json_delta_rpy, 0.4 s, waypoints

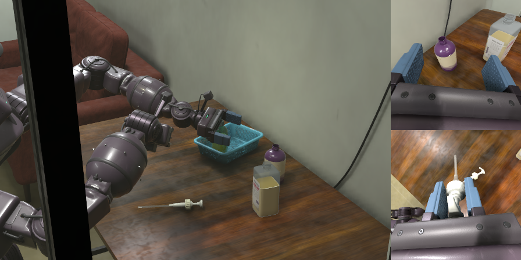R 690 226 303, -7 81 -59, 100 2 -8, 28. L 808 555 188, 99 -5 -15, -9 -96 -27, 94. Camera 1289 -1254 1115, -28 85 -44, 95 31 -1

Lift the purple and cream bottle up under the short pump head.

{"right": {"position": {"x": 7.1, "y": -13.5, "z": 36.7}, "rotation": {"roll": -11.4, "pitch": -8.7, "yaw": 4.5}, "grip": 0.00}, "left": {"position": {"x": 59.4, "y": 34.4, "z": -3.8}, "rotation": {"roll": -14.2, "pitch": 0.4, "yaw": 3.8}}}
